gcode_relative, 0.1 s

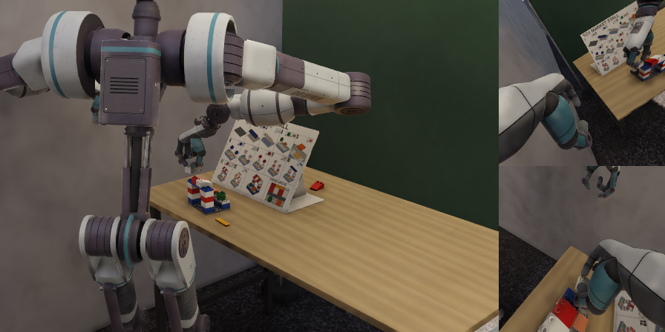R 452 -6 128, -12 5 -99, 57 82 -3, 8, tips 25 37 133, 27 76 136, 9 56 78. L 560 315 241, -11 -6 -99, -68 73 3, 23, tips 24 -28 133, 25 -88 135, 8 -55 93. Base. Camera -1552 -538 826, 94 15 -32, 16 -99 0

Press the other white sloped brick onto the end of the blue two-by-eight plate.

T1 G91 G1 X-5.1 Y-1.6 Z0.5 A-0.2 B0.0 C-3.3 S0.0
T2 G91 G1 X0.0 Y0.0 Z0.0 A0.0 B0.0 C0.0 S23.4
